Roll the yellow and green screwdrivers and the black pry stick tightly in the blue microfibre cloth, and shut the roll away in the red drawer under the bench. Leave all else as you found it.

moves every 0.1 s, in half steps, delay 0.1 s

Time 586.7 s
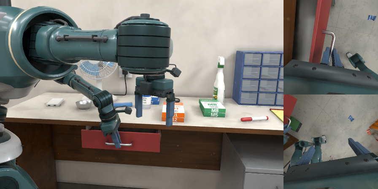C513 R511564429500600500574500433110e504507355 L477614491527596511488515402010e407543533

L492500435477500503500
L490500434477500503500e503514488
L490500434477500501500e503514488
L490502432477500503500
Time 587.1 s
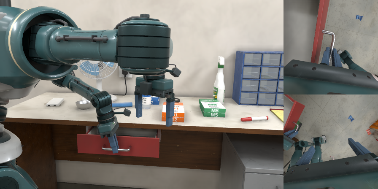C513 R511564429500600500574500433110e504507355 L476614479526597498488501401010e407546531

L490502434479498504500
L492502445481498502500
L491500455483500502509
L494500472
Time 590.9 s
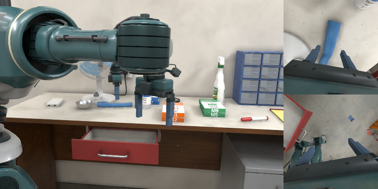C513 R511564429500600500574500433110e504507355 L465581577499600503516503401066e394521551

L499544504496500499500
L499538504498500500497
L500532502498500500500
L500530500
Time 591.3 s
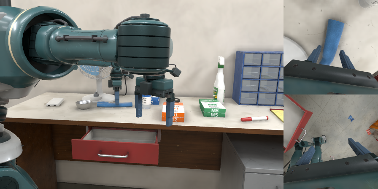C513 R511564429500600500574500433110e504507355 L465589578500600501517501401060e396525550

hold
L500504500
hold
L500500500500500500497
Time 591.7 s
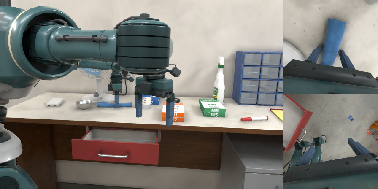C513 R511564429500600500574500433110e504507355 L465593578500600500517500401060e396527549

hold
hold
L500500500500500500497
hold
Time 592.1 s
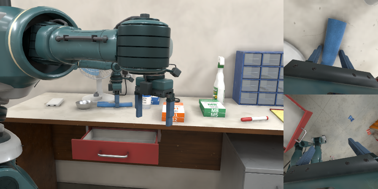C513 R511564429500600500574500433110e504507355 L465593578500600500517500401054e396527549

L500500500500500500497
hold
L500500500500500500497
hold
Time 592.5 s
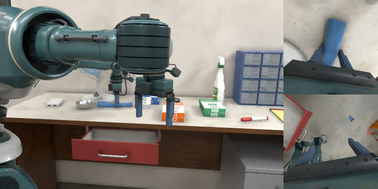C513 R511564429500600500574500433110e504507355 L465593578500600500517500401051e396527549

L500500500500500500497
hold
L500500500500500500497
hold
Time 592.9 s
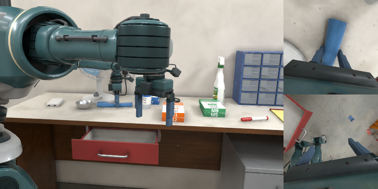C513 R511564429500600500574500433110e504507355 L465593578500600500517500401042e396527549

L500500500500500500497
hold
L500500500500500500497
hold
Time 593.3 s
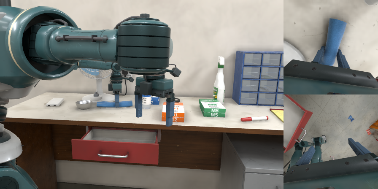C513 R511564429500600500574500433110e504507355 L465593578500600500517500401037e396527549

L500500500500500500497
hold
L500502500500500500497
hold
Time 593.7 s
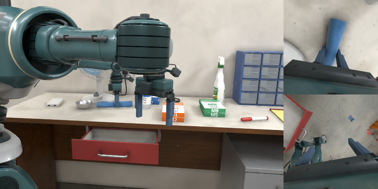C513 R511564429500600500574500433110e504507355 L465593578500600500517500401031e396527549

L500502500500500500497
L500500500
L500500500500500500497
hold
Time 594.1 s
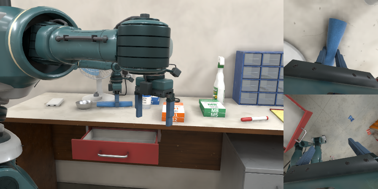C513 R511564429500600500574500433110e504507355 L465593578500600500517500401027e396527549

hold
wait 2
L500492500
L500484498
L501480496e494484507
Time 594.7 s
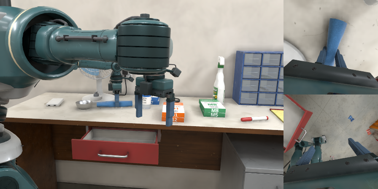C513 R511564429500600500574500433110e504507355 L465592578500600500517500401027e396526549

L499480494500500500497
L499476487
L500474482
L498472481500500500497
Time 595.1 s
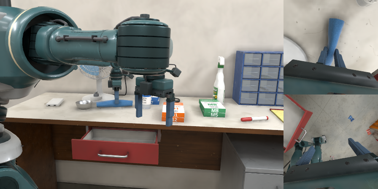C513 R511564429500600500574500433110e504507355 L465587575500600500517500401023e395524550

L498476481
L499486487500500500497
hold
L500500500498500500497
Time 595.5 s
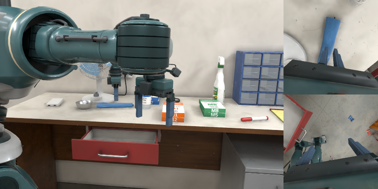C513 R511564429500600500574500433110e504507355 L465583572500600501517500401017e392522552

hold
L500500500500500500497
hold
L500500500500500500497
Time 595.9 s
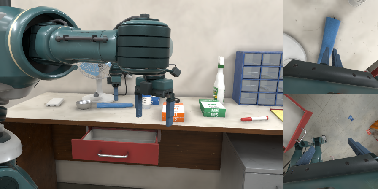C513 R511564429500600500574500433110e504507355 L465583572500600500517500401011e392522552

hold
L500502502500500500527
L496508507
L495516513
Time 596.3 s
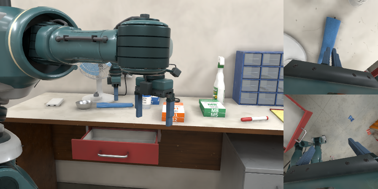C513 R511564429500600500574500433110e504507355 L465584573500600500517500401012e392522552

L495518513
L496518507
L497518503
L500518502
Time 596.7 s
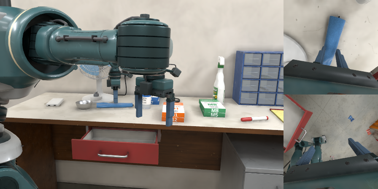C513 R511564429500600500574500433110e504507355 L464587575500600500517500401033e392524552

L500516502
L500514500
L500510500
hold
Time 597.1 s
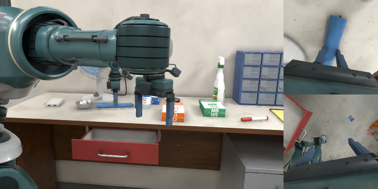C513 R511564429500600500574500433110e504507355 L464590575500600500517500401033e393525551

hold
L501508496500500502497
hold
L498508498498500500500
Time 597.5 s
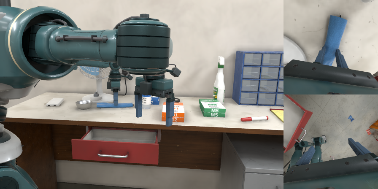C513 R511564429500600500574500433110e504507355 L464590576500600501517501401030e393525551

L498510498498500500497
hold
hold
L500510498498500500497
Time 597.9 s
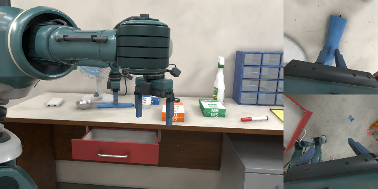C513 R511564429500600500574500433110e504507355 L464590575500600501517501401028e393525551

hold
L498510498498500502497
hold
L500510500500500500497
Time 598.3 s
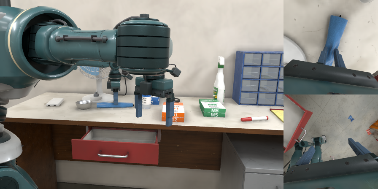C513 R511564429500600500574500433110e504507355 L464590575500600500517500401023e393525551

L498510500500500500500
L498510500500500502497
hold
L498510500500500500497
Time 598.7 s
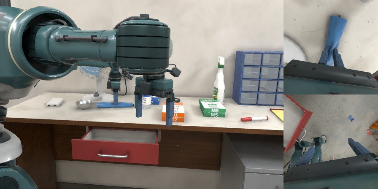C513 R511564429500600500574500433110e504507355 L464590575500600501517501401018e393525551

hold
L498508502500500500497
hold
L498510500500500502497
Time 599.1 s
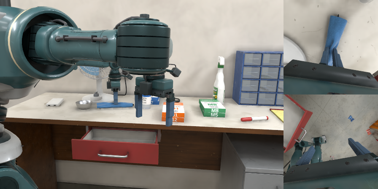C513 R511564429500600500574500433110e504507355 L464590575501600501517501401013e392525551

hold
L498510500500500502497
hold
L498510502500500500497
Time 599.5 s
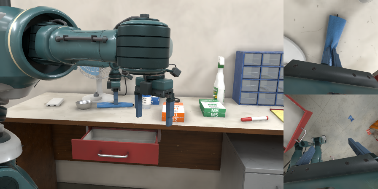C513 R511564429500600500574500433110e504507355 L464590575500600500517500401008e393525551

hold
hold
hold
hold
L498506500
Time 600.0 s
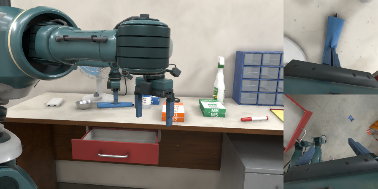C513 R511564429500600500574500433110e504507355 L464589575501600501517500401003e392525551

L498500500
L498496500
L498492500
L500488500
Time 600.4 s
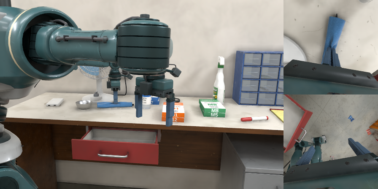C513 R511564429500600500574500433110e504507355 L464589575500600500517500401003e392525551

L500488500
L500488500
L500488500
hold
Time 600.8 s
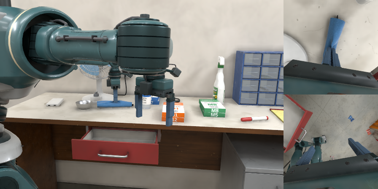C513 R511564429500600500574500433110e504507355 L464586575500600500517500401003e392524552

hold
hold
L501492494
L503486486
